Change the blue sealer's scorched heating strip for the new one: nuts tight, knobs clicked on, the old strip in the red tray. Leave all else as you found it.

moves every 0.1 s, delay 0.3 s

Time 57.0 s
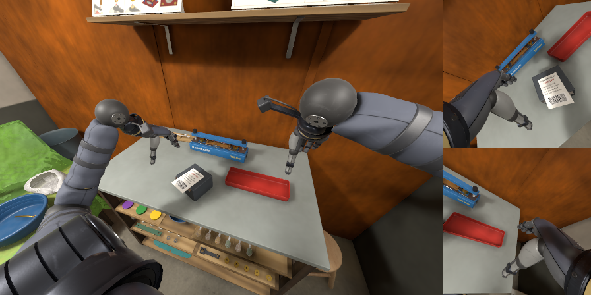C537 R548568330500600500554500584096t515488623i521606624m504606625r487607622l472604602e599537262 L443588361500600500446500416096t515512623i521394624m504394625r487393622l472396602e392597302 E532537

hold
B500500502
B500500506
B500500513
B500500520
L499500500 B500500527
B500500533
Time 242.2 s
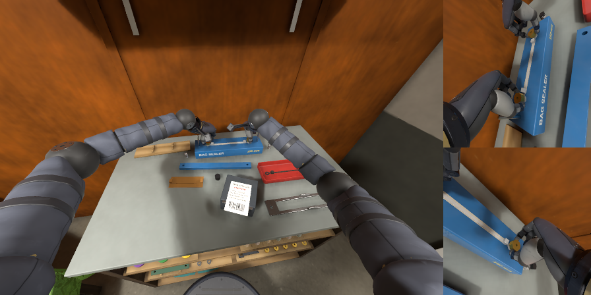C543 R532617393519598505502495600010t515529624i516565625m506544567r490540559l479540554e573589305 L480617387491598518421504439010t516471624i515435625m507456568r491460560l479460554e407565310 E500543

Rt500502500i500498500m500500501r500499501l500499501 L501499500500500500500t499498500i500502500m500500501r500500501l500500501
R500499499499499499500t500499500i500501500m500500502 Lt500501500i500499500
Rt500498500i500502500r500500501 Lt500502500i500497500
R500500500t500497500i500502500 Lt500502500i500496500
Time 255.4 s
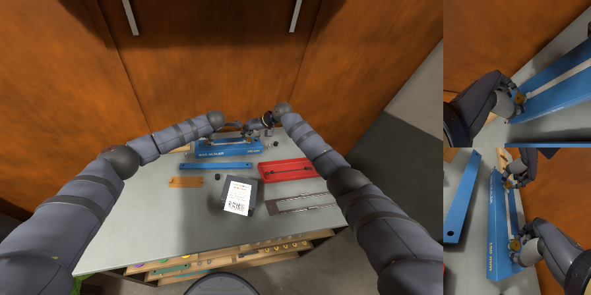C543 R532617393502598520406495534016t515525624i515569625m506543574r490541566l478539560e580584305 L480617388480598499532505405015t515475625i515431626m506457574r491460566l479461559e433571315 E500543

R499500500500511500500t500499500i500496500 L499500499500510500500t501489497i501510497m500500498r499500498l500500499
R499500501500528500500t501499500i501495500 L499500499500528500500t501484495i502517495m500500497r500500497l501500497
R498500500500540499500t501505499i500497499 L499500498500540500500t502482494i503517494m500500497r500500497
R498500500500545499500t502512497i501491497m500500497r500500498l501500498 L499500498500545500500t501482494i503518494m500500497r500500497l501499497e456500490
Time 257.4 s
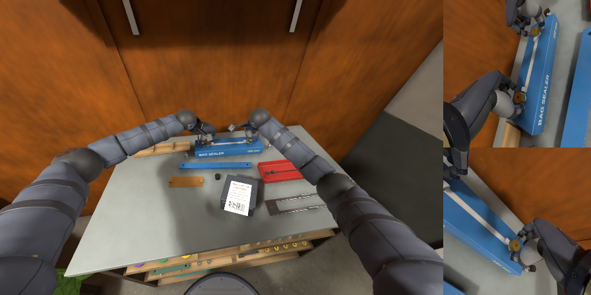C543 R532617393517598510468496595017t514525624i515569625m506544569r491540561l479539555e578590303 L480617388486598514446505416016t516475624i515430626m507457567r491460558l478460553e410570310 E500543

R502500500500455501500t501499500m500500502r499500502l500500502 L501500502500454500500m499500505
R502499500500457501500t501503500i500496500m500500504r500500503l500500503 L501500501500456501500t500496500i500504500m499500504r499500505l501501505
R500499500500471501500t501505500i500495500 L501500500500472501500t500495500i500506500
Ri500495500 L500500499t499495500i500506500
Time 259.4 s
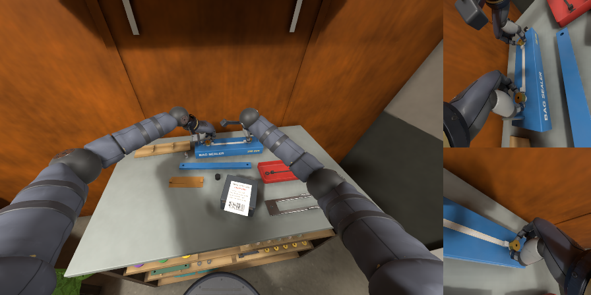C543 R532617393520598502516495599010t515529624i515565625m507544564r490541557l478541552e569588306 L480617387495598519413505451010t516471624i515435625m506456564r490460558l478460552e408570309 E500543

Rt500497500i501503500 Lt499503500i500497500
Rt500498500i500502500 Lt499503500i500497500
Rt500498500i500501500m500500501r500500501 Lr500500501
R500500499500497500500m500500504r500500502l501498503 L501500499500497500500m500501503r500500503l500500503
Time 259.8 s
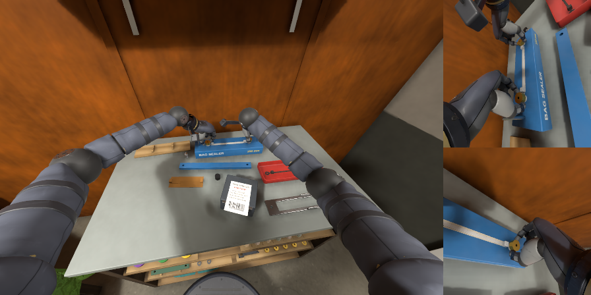C543 R532617393520598502516495599014t514527624i516568625m507544566r490540558l478541553e569588306 L480617388495598519413505451014t516473624i515433626m506456566r490460559l478461554e408570309 E500543

R500500499500484500500i500501500m500500506r500501505 L501501499500484500500m500502504r500499503l501500504e501507499
R500500499500469501500t501499500m500500506l501498503 L501501500500470501500t499501500m500501504r500500502e505515498
R502500498500460501500r500500502l500500502 L502500500500461500500r500500502l501501502
R502500498500457500500m499500502r500500502l500500502 L503499501500456500500m500500502r500500502l500500502
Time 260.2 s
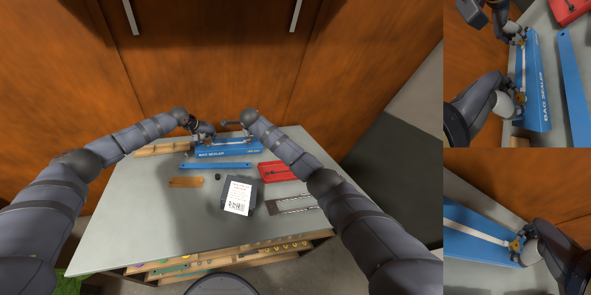C543 R532617393520598504506495600016t514525624i516569625m507543570r490540561l479539555e571589305 L480617387493598518419505442016t516475624i515430626m506458569r490460561l478461556e408571309 E500543

R502500499500455500500r500500502 L502499502500455500500m500500502r500500502l500500502
R501500499500454501500m500500501r500500502l500500502 L501499502500454501500r500500502
R502499500500454501500r500500502 L501500502500454501500m500499501r500500502e541497511
R502499500500454501500 L501500502500454501500m500499501
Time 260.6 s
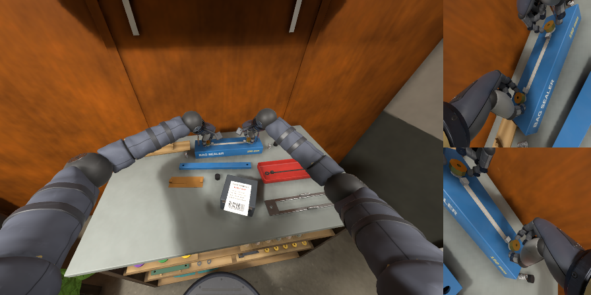C543 R532618393515598514447496585017t515524624i516570625m506543573r490540564l479538558e582588302 L480617388484598510467505406017t515476624i515430626m506458572r490460564l479461559e415575311 E500543

R501499500500461501500t500504500i500496500l500501501 L500499501500461501500t500495500i500506500m500498502e543493508
R500499500500479501500 L500499500500479501500
Ri500495500 Li500507500
Rt500498500i500495500 Lt500499500i500504499
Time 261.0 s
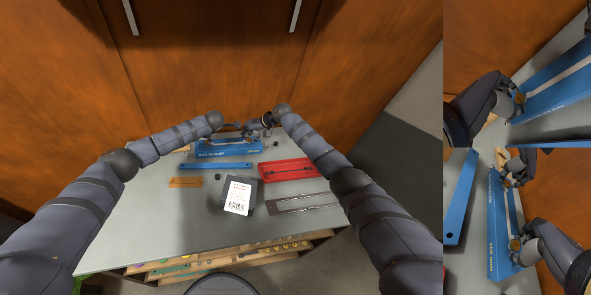C543 R532618393502598519407495536016t515525624i516569625m507543574r490540566l478539559e581583305 L480617388481598499531505405016t515475624i515431626m506457573r490460566l479461559e433573315 E500543

R500500500500508500500i500495500 L500500499500508500500t500493498i501510497m500500499r500499499l500500499
R499501500500525500500t500501500i500498499 L500500499500525500500t500486496i502516495m500500497r500500497l501500497
R499501499500539499500t500507499i500494498m500500499r500500499l501500499e510517488 L500500498500539500500t501483495i503518494
R499500500500544499500t501512498i501489497m500500497r500500497l501500497 L499500497500544500500m500500497r500500497l501499497
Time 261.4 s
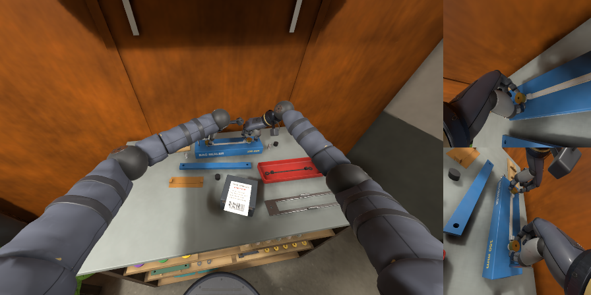C543 R532617393502598519406495535014t515525624i515565626m507543574r490540566l478539560e581583305 L480617388480598499532505405012t516473624i515434626m506456574r490460566l479461559e433573315 E500543

R499499501500546500500t501508499i501491498 L499500497500545500500t501483495i503518494m500500497r500500497e459497490
R499499501501547500500t501506499m500500497r500500497l501500497 L499500498500547499500m500500497r500500497l500500498
R500500501501547500500m500500497r500500497 L499499498500547499500m500500497r500500497l500500498
R500499502501543500500m500500497r500500497l500500498 L499499498500543499500e481493494
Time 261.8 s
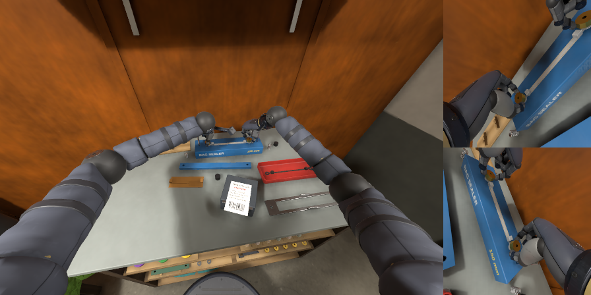C543 R532618393513598514444496582012t515527624i515565625m507543572r490540564l479539557e582588302 L480618388482598510471505404011t516471624i515435626m507456570r490460562l479460556e416573311 E500543

R500499501500539500500t501507498i501490497m500500497r500500497l500500498 L498499499500539499500m500500497r500499497l500499498
R501499500500529500500m500500497r500500497l500500498 L499499499500529499500
R501499500500514499500m500500497l500501498 L500499499500514499500m500500497l500499498
Rt500503499i500495499m500500499r500500499l500500499 L500499499500503500500t500492498i501509498m500500499l500500499
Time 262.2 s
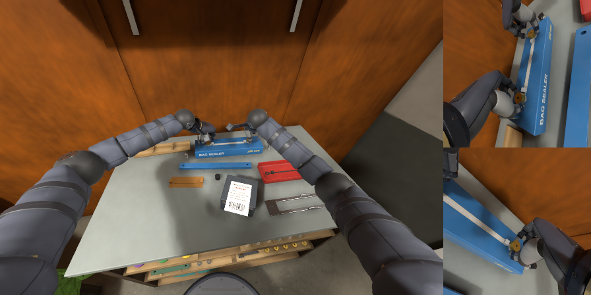C543 R532617393519598504504495600012t515527624i515565626m507544568r491540560l479539555e571590305 L480618387492598518420505441011t515471624i515435625m507456567r491460559l479460553e408571309 E500543

Rt499500500i500500501m500500502r500500501l500500501 Lt499500500i500500501m500500502r500501501l500501501
R501499498500491500500t500499500i500502500m500500502 L501499500500491500500t500502500i500499500m500500502
R501500498500476500500t500497500i501502500 L501500500500476500500t500502500i500498500r500500501e500500500
R501500498500464501500t500497500i500502499r500500501 L501500500500465500500t500503500i500497499
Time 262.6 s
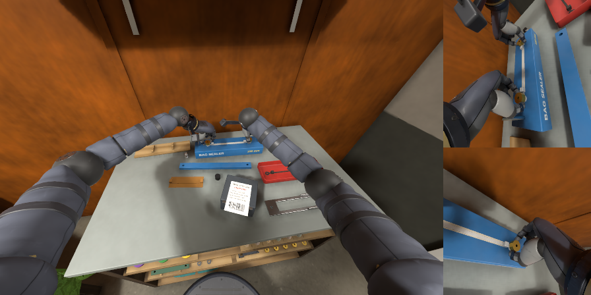C543 R532617393520598502517495598013t515527624i515566626m507543566r491540559l479540553e568589306 L480617387495598519413505451012t515472624i515434626m507456565r491460557l478460552e408572309 E500543

R501500498500458501500i500502500 L502500500500458500500t500502500
R501500499500454500500 L502499501500454500500
R501500499500453500500 L502499502500454500500i500499500m500500501
R501499499500454501500m500500501l500500501 L501500502500454500500i500499500r500500501l500500501
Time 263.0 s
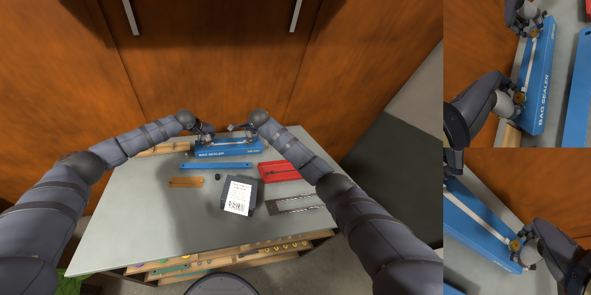C543 R532618393517598510471495595017t515524624i515569626m507544567r491540560l479540554e578590303 L480618388487598514444505417016t515475624i515431625m507456566r491460558l478460553e410572310 E500543

R501499500500454501500m500500504r500500502l500500502 L501500502500454501500m500501504r500500502l500500502
R502498501500455501500t500502500i500496499m499500507r499500506l500499505 L501500501500455501500t500498500i500503500m499501507r499500508l501501506
R500498500500469502500t500504500i500493499 L501500500500470501500t500496500i500505500
R499499500t500504500i500494500 L500500500500488501500i500505500
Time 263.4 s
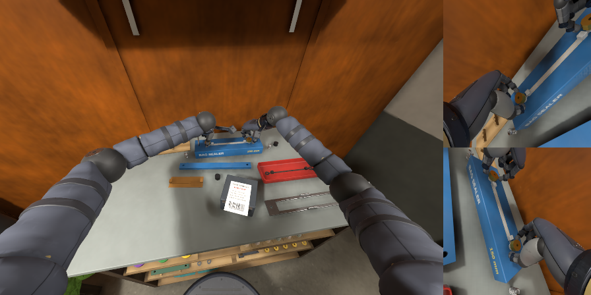C543 R532618393508598518417496555018t515524624i515570626m507543569r491540561l479540555e583586303 L480617388481598503510505401017t515475624i515430625m507456568r491460559l478460554e426573314 E500543

Rt500504500i500501500 L499500499499498500500t500496500i500506500
R500500499500502499500t500504499i501495499m500500499r500501500 L499500499499502500500i501505499r500500499e498496501
R499500500500516499500t501511497i502489496m500500497r500500497l501501498 L500500499500516500500t501490497i502512496m500500498r500500497l500499498e481498499
R498500500500533500500t502516495i503482494 L500500498500533500500t501486496i502515495m500500497l501500497
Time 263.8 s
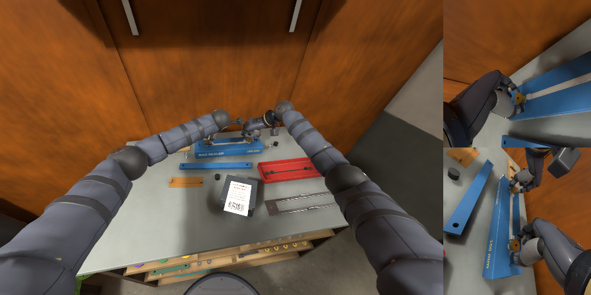C543 R532617393501598520405495531014t515526624i515567626m506543574r490540566l478539560e580583305 L480617388480598498536505407013t515473624i515433626m506457574r490460566l479461559e435573315 E500543

R498500499500542500500t501512497i501487496m500500497r500500497l501501497 L498500497500542500500t501485495i502514495m500500497r500500497l501500497
R498499500500545500500i501489497m500500497r500500497 L498500498500545500500t500484495i502515495m500500497r500500497l501500498
R499499501500546500500t504512497i501487497m500500497r500500497l500500498 L498500498500546499500m500500497r500500497l500500498e460496489
R499499501501547500500t504514496i502485496m500500497r500500497l500500498 L498500498500548499500t499485496m500500497r500500497l500500498
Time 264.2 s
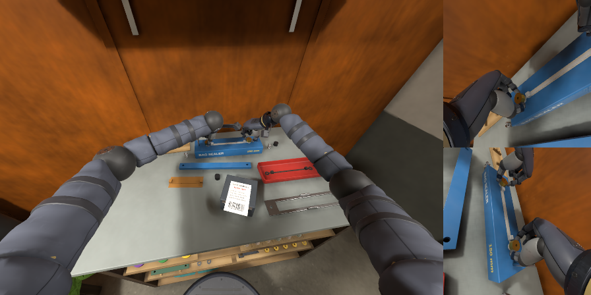C543 R532618393509598517425496566011t513528624i516565625m506543571r490540563l479540557e584586302 L480617388480598506496505400010t517471624i515435625m506457571r490460563l479461557e422573313 E500543

R499499501501545500500t504514496m500500497r500500497l500500498 L498499499500546499500m500500497r500500497l500500498
R499499501500541500500t503515496i502483495m500500497r500501497l500501498 L498499499500541499500e487495496
R500499501500536499500m500500497l500501498 L498499500501535499500m500500497r500499498l500499498
R500499500500522499500 L499499501501521499500
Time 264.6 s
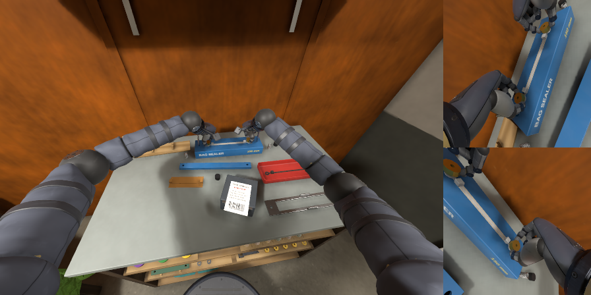C543 R532618393517598508482495598011t514529624i515565625m506544567r490540560l479540554e577589303 L480618387488598516434504425010t517471624i515435625m506457567r490460560l479461554e409572309 E500543

Rt503512497i502488496r500501499l500500499 Lt499489497i502511497
Rt501504499i501496499m500500501r500499500 L500499500500501500500t499496499i500504499m500500501l500500501
Rt500499500i500501500r500499501l500500501 Lt500501500i500499500m500500502r500501501l500501501
Rt500498500i500502500 Lt500502500i500498500
